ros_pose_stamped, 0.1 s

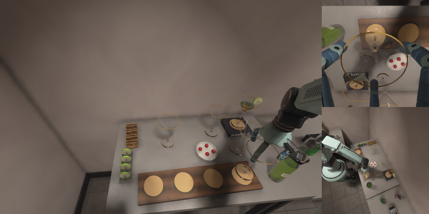R 342 -219 235, 0 0 -100, 49 87 0, 103, tips 0 -64 147, 51 26 147, -51 26 147. Base. Camera 53 204 751, 75 -6 -66, -8 -100 0
pose: {position: {x: 0.3420, y: -0.2185, z: 0.2355}, orientation: {x: 0.256, y: 0.967, z: 0.000, w: 0.001}}
gripper: {position: 0.1025}
thumb: {thumb_x: 0.0000, thumb_y: -0.0641, thumb_z: 0.1471}
index: {index_x: 0.0506, index_y: 0.0260, index_z: 0.1470}
middle: {middle_x: -0.0505, middle_y: 0.0259, middle_z: 0.1471}
base: {forward: 0.0000, left: 0.0000, turn_left: 0.000}

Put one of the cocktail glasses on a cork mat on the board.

pose: {position: {x: 0.3422, y: -0.2178, z: 0.2324}, orientation: {x: 0.255, y: 0.967, z: 0.001, w: 0.000}}
gripper: {position: 0.0871}
thumb: {thumb_x: 0.0000, thumb_y: -0.0566, thumb_z: 0.1472}
index: {index_x: 0.0433, index_y: 0.0201, index_z: 0.1475}
middle: {middle_x: -0.0436, middle_y: 0.0208, middle_z: 0.1473}
